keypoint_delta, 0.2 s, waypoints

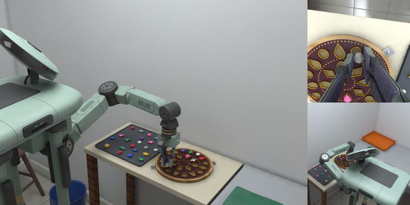R 77 851 1277, 0 100 0, -87 0 49, 18. Base. Camera 913, 1 41 91, 100 -2 0

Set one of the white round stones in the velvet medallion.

R504510496497500502505500497 B500500500
